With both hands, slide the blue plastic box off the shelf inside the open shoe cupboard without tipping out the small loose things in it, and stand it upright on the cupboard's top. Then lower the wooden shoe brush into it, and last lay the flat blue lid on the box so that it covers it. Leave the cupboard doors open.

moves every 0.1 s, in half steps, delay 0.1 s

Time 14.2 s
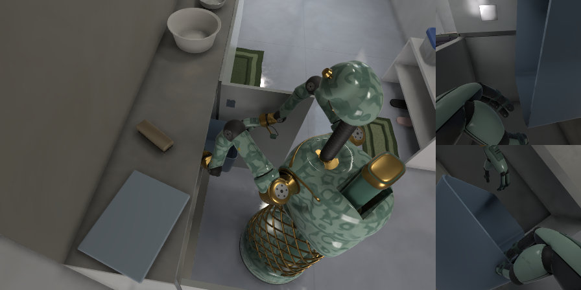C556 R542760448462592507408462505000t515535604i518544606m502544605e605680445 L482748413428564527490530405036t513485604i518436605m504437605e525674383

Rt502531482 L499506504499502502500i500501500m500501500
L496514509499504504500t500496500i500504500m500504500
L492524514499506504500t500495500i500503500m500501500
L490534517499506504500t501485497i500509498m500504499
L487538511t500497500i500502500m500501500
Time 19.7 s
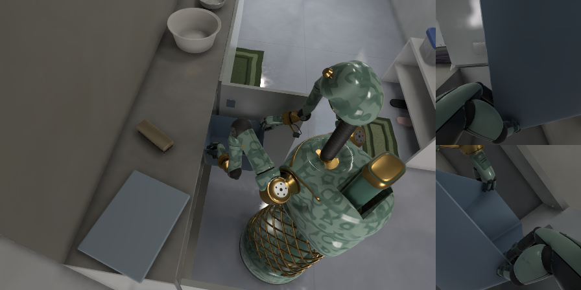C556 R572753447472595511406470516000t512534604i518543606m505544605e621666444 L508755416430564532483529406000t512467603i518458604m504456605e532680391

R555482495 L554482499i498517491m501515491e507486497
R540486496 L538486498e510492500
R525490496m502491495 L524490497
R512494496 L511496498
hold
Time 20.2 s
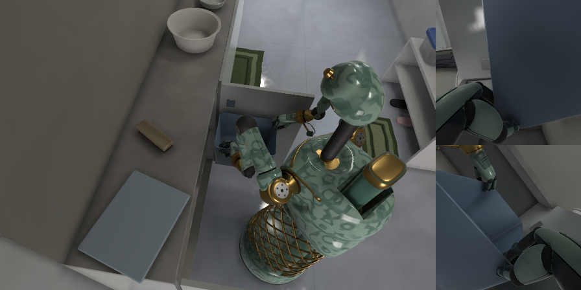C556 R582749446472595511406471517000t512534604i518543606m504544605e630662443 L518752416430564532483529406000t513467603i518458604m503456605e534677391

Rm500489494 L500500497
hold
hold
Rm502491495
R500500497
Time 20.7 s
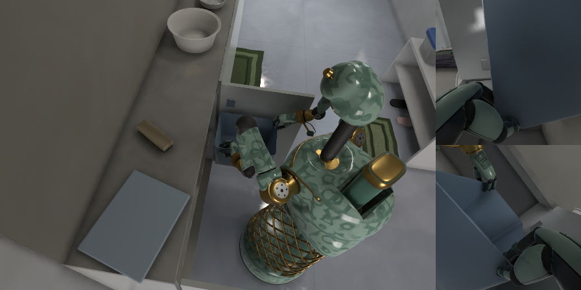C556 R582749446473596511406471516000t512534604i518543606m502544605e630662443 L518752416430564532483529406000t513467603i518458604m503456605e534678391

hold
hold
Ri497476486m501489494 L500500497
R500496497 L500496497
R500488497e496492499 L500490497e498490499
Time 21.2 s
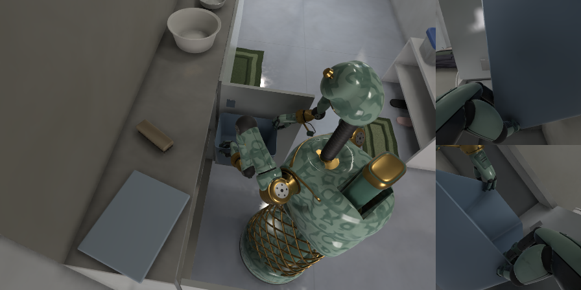C556 R582749446473596511406471517000t512534604i518543606m502544605e630662443 L518752416431564532483529406000t513467603i518458604m503456605e534677391

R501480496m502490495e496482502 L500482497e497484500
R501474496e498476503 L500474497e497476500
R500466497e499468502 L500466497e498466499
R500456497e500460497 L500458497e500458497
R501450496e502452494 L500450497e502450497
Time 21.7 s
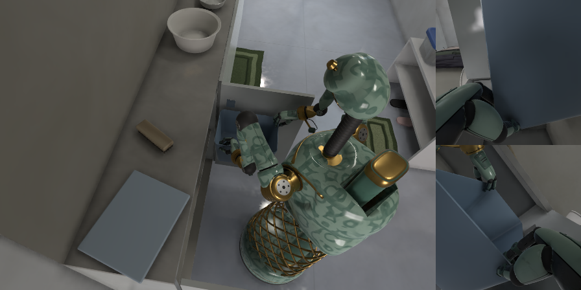C556 R581741446473595511406471517000t512534604i518543606m503544605e630654442 L517744416430564532483529406000t513467603i518458604m503456605e534669391

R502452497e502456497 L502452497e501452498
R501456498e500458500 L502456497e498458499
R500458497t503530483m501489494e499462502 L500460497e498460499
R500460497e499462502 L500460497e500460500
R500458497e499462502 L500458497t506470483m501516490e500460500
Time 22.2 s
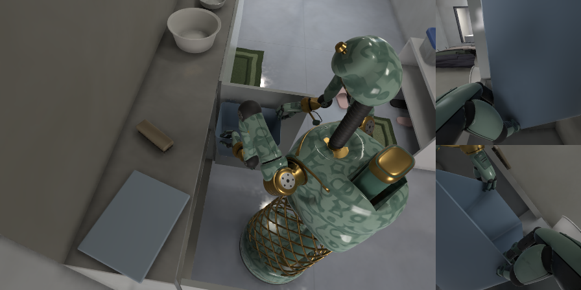C556 R582729446473596511406471517000t513534604i518543606m504544605e630642442 L518731416431564532483529406000t513467603i518458604m503456605e535657390

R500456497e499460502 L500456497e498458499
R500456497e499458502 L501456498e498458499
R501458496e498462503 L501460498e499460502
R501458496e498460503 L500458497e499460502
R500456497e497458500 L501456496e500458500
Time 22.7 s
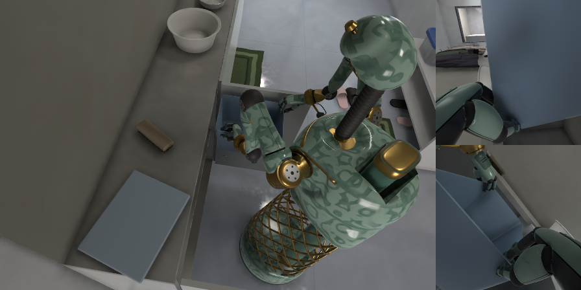C556 R582717446473596511406471517000t513534604i518543606m504544605e630630442 L517720416430564532483529406000t513467603i518458604m504456605e534645390

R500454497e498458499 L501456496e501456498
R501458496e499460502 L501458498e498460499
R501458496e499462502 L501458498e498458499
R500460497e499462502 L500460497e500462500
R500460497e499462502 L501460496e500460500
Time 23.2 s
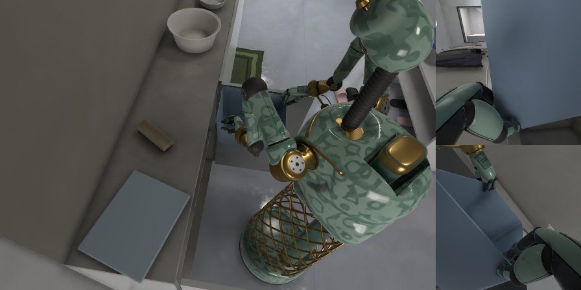C556 R582705446473596511406471517000t513534604i518543606m504544605e630619442 L517708416431564532483529406000t513467603i518458604m504456605e535633390

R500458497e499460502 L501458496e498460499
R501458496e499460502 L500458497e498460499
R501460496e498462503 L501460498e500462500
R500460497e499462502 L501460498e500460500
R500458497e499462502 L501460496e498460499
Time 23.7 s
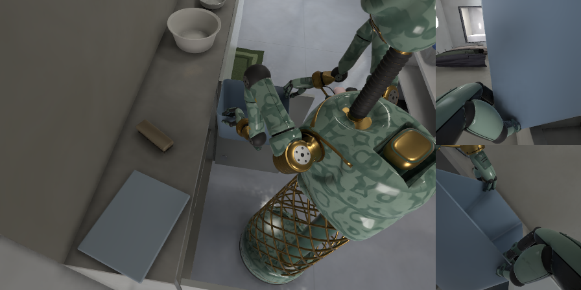C556 R582694446473596511406471517000t513534604i518543606m504544605e630608442 L518697416430564532483529406000t513467603i518458604m504456605e535622390

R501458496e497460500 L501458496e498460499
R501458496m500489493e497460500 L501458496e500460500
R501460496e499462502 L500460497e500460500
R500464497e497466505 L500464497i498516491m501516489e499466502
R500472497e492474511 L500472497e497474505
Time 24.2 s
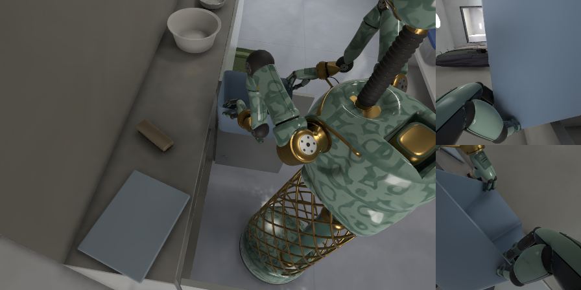C556 R582684446473596511406471517000t513534604i518543606m504544605e630597442 L518686416431564532483529406000t513467603i518458604m504456605e535612390

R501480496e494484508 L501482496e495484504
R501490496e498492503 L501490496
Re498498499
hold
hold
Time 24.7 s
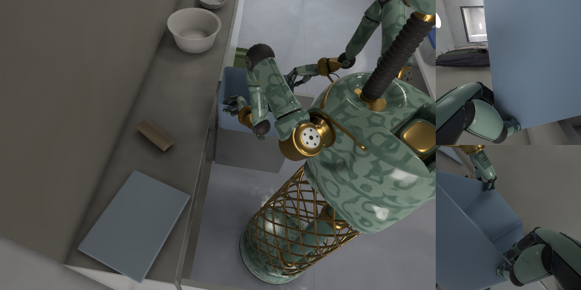C556 R582681446473595511406471517000t513534604i518543606m504544605e629594443 L518684416431564532483529406000t513467603i517458604m503457605e534609391

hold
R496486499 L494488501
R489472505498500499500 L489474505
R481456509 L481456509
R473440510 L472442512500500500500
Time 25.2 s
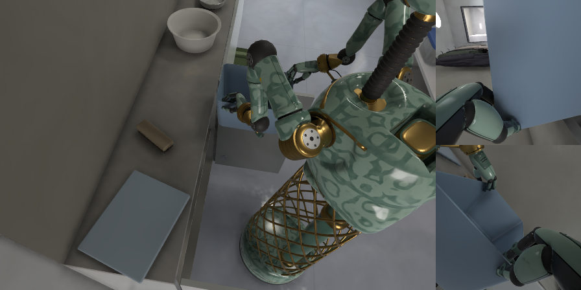C556 R579676448473596510406472517000t513534604i518543606m504544605e631590439 L515679418431564532483529406000t513467603i517458604m503456605e535603388

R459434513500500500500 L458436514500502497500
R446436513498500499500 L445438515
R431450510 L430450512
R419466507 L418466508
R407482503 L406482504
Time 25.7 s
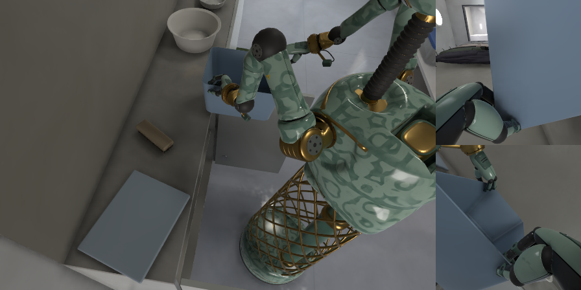C556 R563661452474596509405473517000t513534604i518543606m504544605e629584432 L499665422432566533482528406000t513467603i517458604m503456605e532589374

R400494500 L401492501
R398500499 L400498500
R401502498 L401500501
R404504503 L406502504
R407508507 L408504508
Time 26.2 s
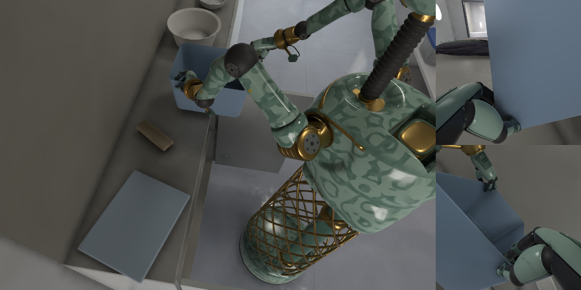C556 R535661453475596509405474517000t513534604i518543606m504544605e609590433 L470665424432566533482528406000t513467603i517458604m503457605e518595367

R410512510 L413508512
R414516510 L418512513
R429520511 L430516512
R447524506 L448518507
R470526504 L472520505
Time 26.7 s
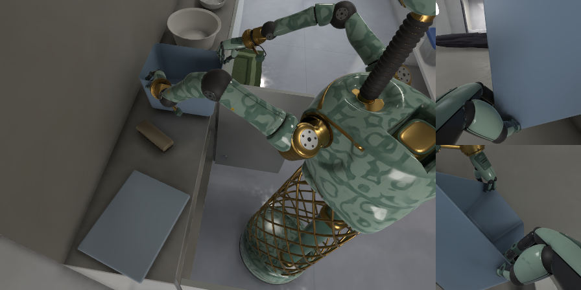C556 R512666457475596509405474517000t513534604i518543606m504544605e596609437 L448669427432566532482528406000t513467603i517458604m503457605e508611365

R490524500 L489520502
R502520497 L502514501
R506514495t502524489i498482491m500492496 L507510497t504477489i499511494m501513492
R508510496t500508497i499494498m500497499 L510504497500500500500t501492497i500504498m501505498
Rt500499500i500501500m500501500 Lt500501500i500499500m500499500
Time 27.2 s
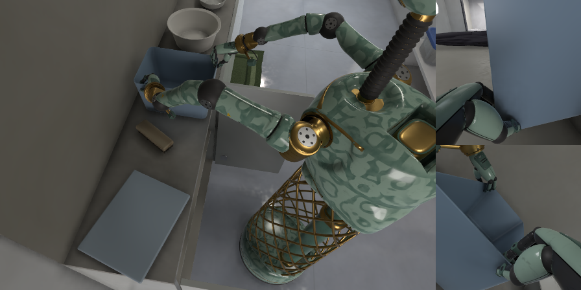C556 R509671457474596509405473517000t513533604i518544606m503545605e593614437 L445673427432566533482528406000t513468604i518457604m504456605e507617367

R506500495t500498500i500502500m500502500 L507502497t500502500i500498500m499498500
Rt500497499i500504500m500503499 Lt500503500i500497500m499497500
Rt500496500m500504500 Lt500504500i500496500m499496500
Rt500488500i500514500m500512500 Lt500512500i500486500m500487499
Rt500488500i500513499m500512500 Lt500510501i500487501m500488500
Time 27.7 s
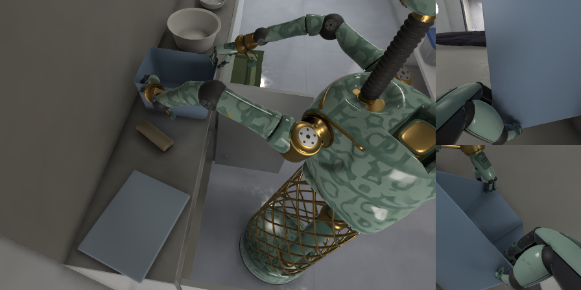C556 R509671457474596509405473517016t513525604i518553606m503554605e593615437 L445674427432566532482528406016t512476604i518448605m503446605e507618367

Rt500491500i500510499 Li500490501
Rt500496500
Ri500501500 Li500498500
hold
hold
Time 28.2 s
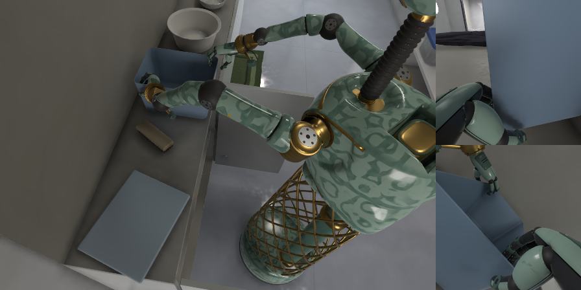C556 R509671457474596509405473517029t513519604i518560605m503560605e593615437 L445674427432566533482528406028t512481605i518440605m503441605e507617367

hold
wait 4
R511498495 L512496496
R512498494500502500500 L515496496
R512498494
L510498497
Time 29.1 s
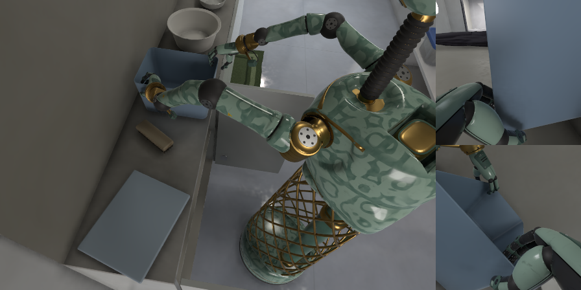C556 R510671457474596510405473518029t513519604i518560605m503560605e593613437 L446673427432566532482528406028t512481605i518440605m503441605e507616367

hold
hold
R506490495 L508488499
R508480496 L510474497
R511464495 L511456495
R512450494 L512444496500498500500t500504500i500497500m501496500
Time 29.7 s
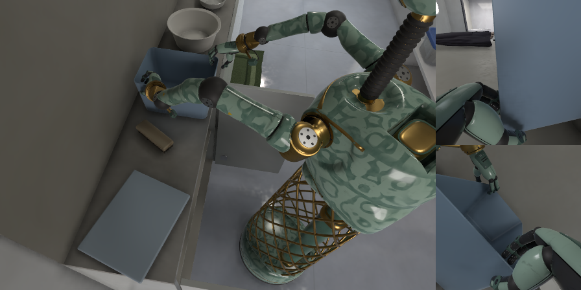C556 R510666457474596510405473518029t513519604i518560605m503560605e595610437 L446668427432566532482528406028t512481605i518440605m503441605e508612366

R516442494 L515440496501494496500t500512500i500488500m501488500
R523440499500500503500t500496500i500505500m500505500 L516446492502488487500t500520500i500481500m500481500
R536448501501500508500t500494500i500506500m500506500 L517462490505480476500i500484500m500484500e507476490
R548462505501500513500 L520482489506470467500
R563476508500500514500 L523502485507462459500
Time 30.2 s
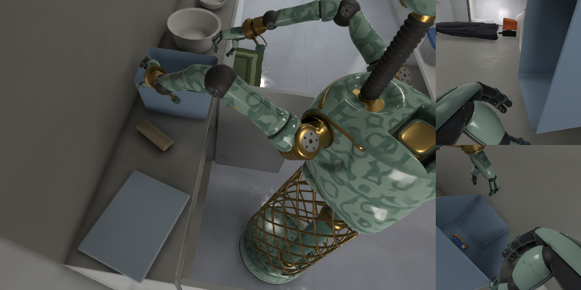C556 R516653457470595510407469518037t513515604i518564605m503564605e603599437 L448657425438574526498532405064t512499605i518422606m503422606e511601362

R576486510500502517500 L527514482508456454500
R582490512502502518500 L527518482511452454500
R582492512502502518500 L528518481512450455500
R575494509500502517500 L527518480511450456500
R564496506500502514500 L524516480512448459500
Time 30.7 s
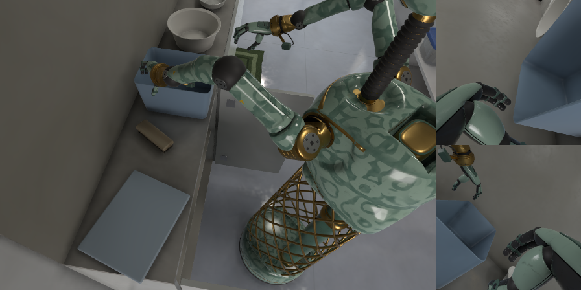C556 R535649461454588512414453519040t513513604i518566605m503566605e621590438 L455661421467593513552530420068t512501605i518421605m504421605e516596365

R547498506500502510500e535504513 L519514479512444462500
R531498505499500504500e522506511 L516514477513444465500
R514500500e510508507 L513514475512442469500
R505500496500500500500e501508506 L510512475512440472500
L507510473515438476500
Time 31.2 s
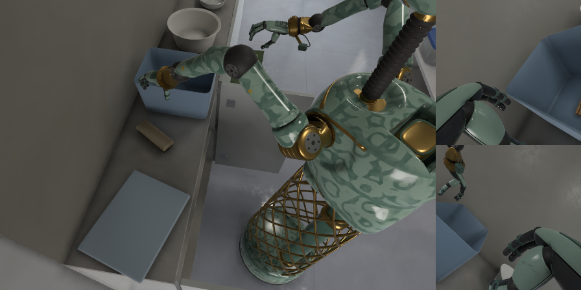C556 R544648463449585512417448520040t513513604i518566605m503566605e627590439 L459666415493599514592512463068t512501605i518421605m504421605e521595372

L505508469513438478500
L503508468513438482500
L500508466513436485500
L497508463513434489500
L494508464511434491500
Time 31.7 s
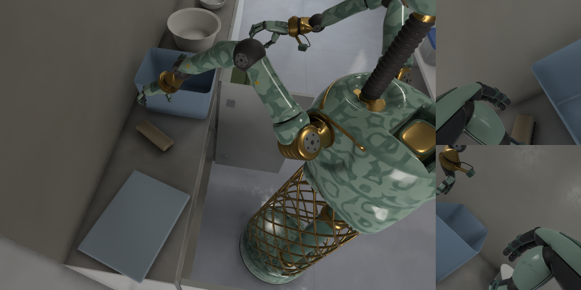C556 R544648463449585512417447520040t513513604i518566605m503566605e627590439 L459668407499596527597494523068t512501605i518421605m504421605e526597378

L492510463511436495500
L493518461510440497500
L494536467507450500500
L497552473504462501500
L500564483503476500500
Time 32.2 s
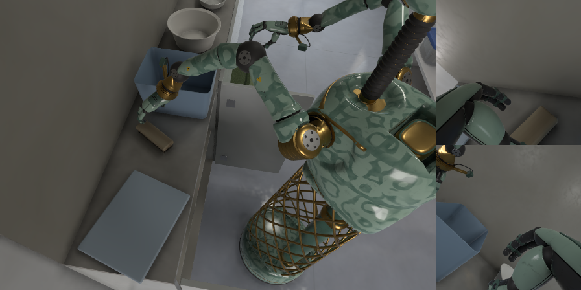C556 R544648463449585512417447520040t513513604i518566605m503566605e627590439 L456676397486594532569486571068t512501605i518421605m504421605e526605384

L503566490503488500500
L503554495
L504538498
L504518498
L505504496
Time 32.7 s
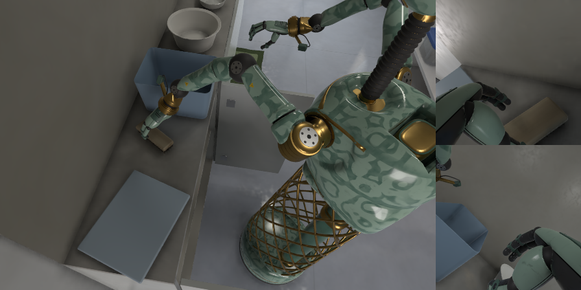C556 R544648463449585512417447520040t513513604i518566605m503566605e627590439 L456689397484593532564485575068t512501605i518421605m504421605e524614387

hold
hold
hold
hold
R501502498 L501500498
R498502499 L498500499
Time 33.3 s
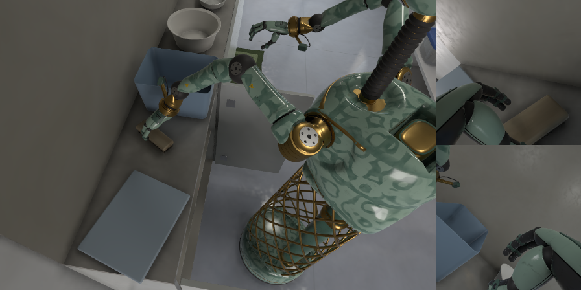C556 R544648463449585512417447520040t513513604i518566605m503566605e627590439 L456689397484593532565485575068t512501605i518421605m504421605e524614387

hold
hold
hold
L501508498
L500518500t501494501i500504501m500502500
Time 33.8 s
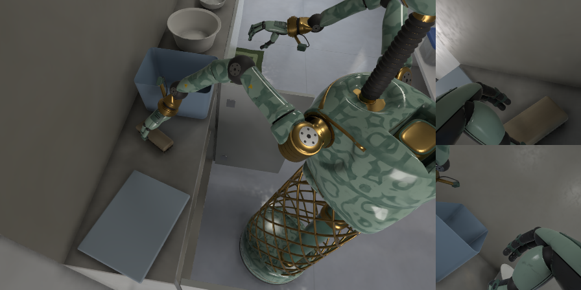C556 R543648463449585512417447520040t513513604i518566605m503566605e627590440 L455691397485593532565485575068t512501605i518421605m504421605e523616386

L500526500t500497500i500502500
L502528501t500493501i500505501m500503500
L502528501t501482500i499511500m500506500
L503528500t500499500i499500500m500501500
L504522498t500493499i500504499m500504499
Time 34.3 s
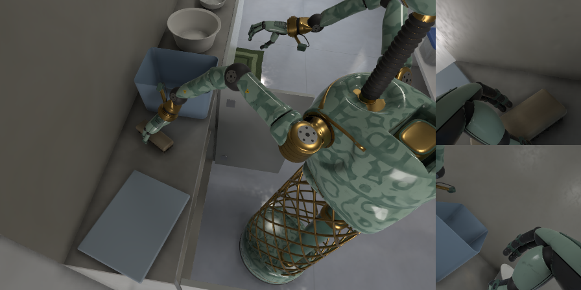C556 R543648463449585512417447520040t513513604i518566605m503566605e627590440 L455699397485594532565485575052t513491606i517428606m504425605e522622387

L505516496t499510499i500493499m500497500
hold
L502502497t500509499i500495500
Lt500503500m500499500
Lt500492500i500509500m500509500
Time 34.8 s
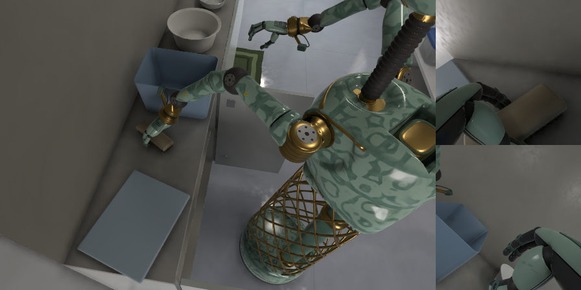C556 R543648463449585512417447520040t513513604i518566605m503566605e627590440 L455701397485593532565485575063t512499605i517423606m504423605e521624387

Lt500488500i500511500m500512500
Li500510500m500512500
Lt500491500m500500499
Lt501494499m500502499
Lt502480497i500512498m500507498
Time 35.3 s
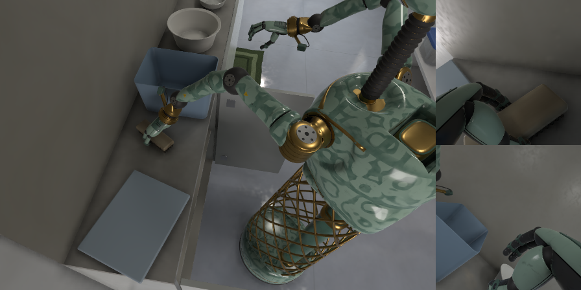C556 R543648463449585512417447520040t513513604i518566605m503566605e627590440 L455700397484593532565485575047t512491605i517431606m504430605e521624387

Lt503468492i500521495m500513497
Lt503465491i500523495m500514497
Lt503463489i499525494m500516497
hold
hold
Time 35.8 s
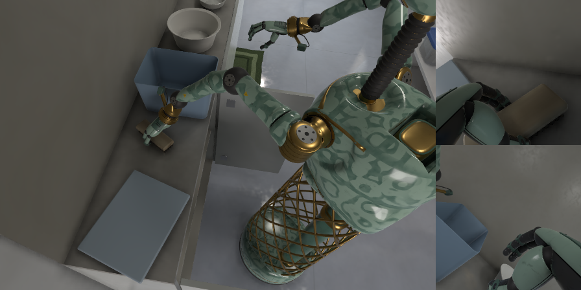C556 R543648463449585512417447520040t513513604i518566605m503566605e627590440 L455701397484593532565485575044t513490605i517433605m503433606e521624387

hold
hold
Lt503464489i500523494m501514496
L505496496t502466490i500522495
L505488496t502467491m501513496
L504478498t502468491i499521495
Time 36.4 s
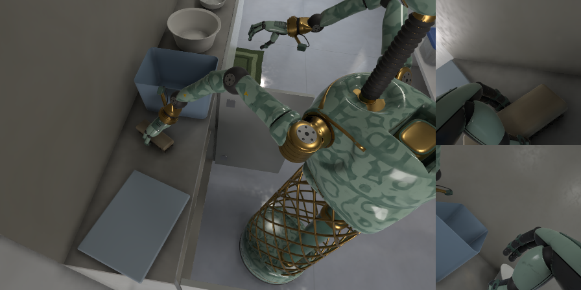C556 R543648463449585512417447520040t513513604i518566605m503566605e627590440 L455699397484593532565485575044t512490605i518433605m503433605e522623387

L504462498500502500500m501512497
L504444498500504500500t503469492
L504424498500506500500
L504408498498510499500e504436481
L504396498498516499500
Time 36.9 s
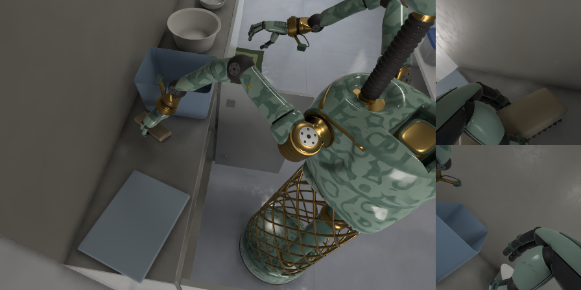C556 R543648463449585512417447520040t513513604i518566605m503566605e627590440 L455683397487594533568485571044t512490605i517433605m503434605e523609384

L504390498498522499500t503470492i500520496m500511497
L507394505500524497500
L512404518500526497500
L522420538500530497500
L534438556500532497500
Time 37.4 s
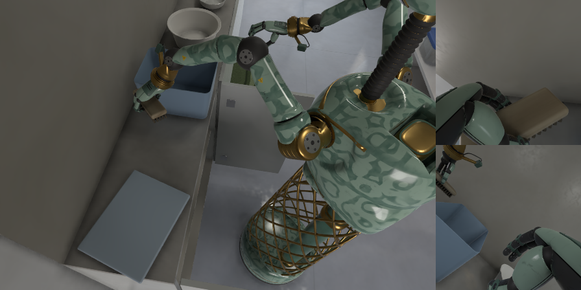C556 R543648463449585512417447520040t513513604i518566605m503566605e627590440 L458654403498594534585484551044t512490604i518433605m503434605e527593375

L544456576500532497500
L553468591501534496500
L557478597501536496500
L558486595501538496500
L557502589501540496500
